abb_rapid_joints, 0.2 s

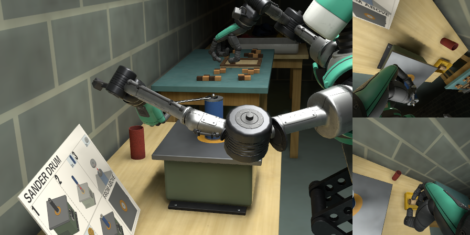R joints 132 54 -82 125 84 -106 86, 444 -167 357, 0 -1 -100, 94 -35 0, 13, tips 17 27 106, 17 67 108, 6 43 74, -10 40 66, -21 39 59. L joints 90 37 -57 63 122 -99 104, 577 102 292, -33 -94 -1, 0 -1 100, 0, tips 16 -40 123, 17 -50 125, 6 -45 63, -10 -44 56, -22 -42 50. Torso joints 165. Base. Camera 237 1272 633, 24 -92 -30, -97 -24 -4
T_ROB_R: MoveAbsJ [132.0,54.2,-81.9,124.7,84.4,-106.3,85.8], vmax, fine, tool0;
T_ROB_R: g_MoveTo 12.9;
T_ROB_R: Set_thumb [17.2,27.3,106.1];
T_ROB_R: Set_index [17.3,67.1,107.8];
T_ROB_R: Set_middle [6.3,43.1,73.8];
T_ROB_R: Set_ring [-9.8,40.4,65.6];
T_ROB_R: Set_little [-21.2,39.1,59.2];
T_ROB_L: MoveAbsJ [90.1,36.6,-57.3,63.3,122.2,-99.2,104.4], vmax, fine, tool0;
T_ROB_L: g_MoveTo 0.0;
T_ROB_L: Set_thumb [15.9,-40.5,122.9];
T_ROB_L: Set_index [16.9,-49.7,124.6];
T_ROB_L: Set_middle [6.3,-45.0,62.8];
T_ROB_L: Set_ring [-10.4,-43.5,55.6];
T_ROB_L: Set_little [-22.1,-42.4,50.4];
Set_torso [165.1];
Set_base [0.0,0.0,0.0];

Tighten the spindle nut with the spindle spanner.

T_ROB_R: MoveAbsJ [131.9,54.2,-82.0,124.5,84.3,-106.2,85.6], vmax, fine, tool0;
T_ROB_R: Set_thumb [17.5,27.0,106.3];
T_ROB_R: Set_index [17.3,67.1,107.7];
T_ROB_R: Set_middle [6.3,43.2,74.0];
T_ROB_R: Set_ring [-9.8,40.3,65.6];
T_ROB_R: Set_little [-20.8,39.0,58.4];
T_ROB_L: MoveAbsJ [92.1,29.9,-58.0,56.2,120.3,-98.1,103.8], vmax, fine, tool0;
T_ROB_L: Set_thumb [21.6,-79.7,98.2];
T_ROB_L: Set_index [26.0,-12.5,98.5];
T_ROB_L: Set_middle [6.3,-44.2,62.1];
T_ROB_L: Set_ring [-10.6,-43.1,55.4];
T_ROB_L: Set_little [-21.7,-42.4,50.1];
Set_base [0.1,0.0,0.0];
